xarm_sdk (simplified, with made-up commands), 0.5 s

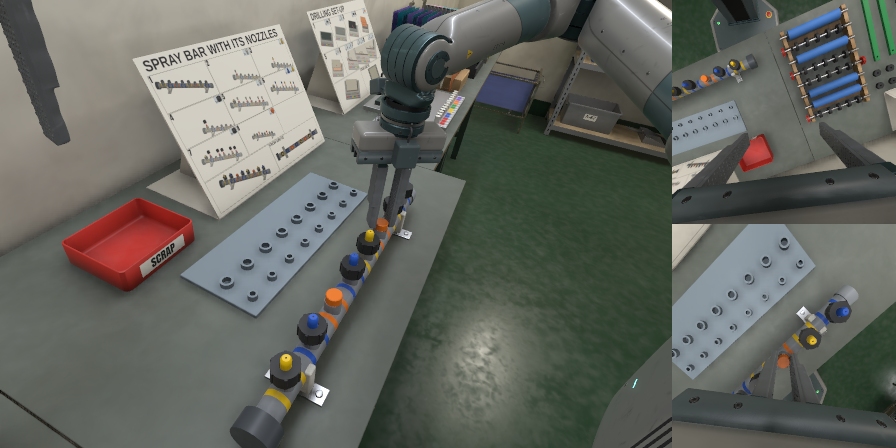R 479 -232 86, 0 -1 -100, -63 -77 0, 21. L 594 221 319, 0 0 -100, 0 100 0, 128. Base. Camera 244 244 470, 45 -65 -61, -77 -63 10
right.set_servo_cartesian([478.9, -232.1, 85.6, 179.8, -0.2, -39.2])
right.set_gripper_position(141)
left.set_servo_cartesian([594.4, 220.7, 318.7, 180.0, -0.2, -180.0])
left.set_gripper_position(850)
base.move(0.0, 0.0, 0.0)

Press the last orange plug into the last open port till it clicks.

right.set_servo_cartesian([479.0, -231.3, 88.8, 180.3, 0.0, -39.3])
right.set_gripper_position(228)
left.set_servo_cartesian([593.8, 221.0, 319.3, 180.0, -0.2, -180.0])
base.move(0.0, -0.1, 0.0)
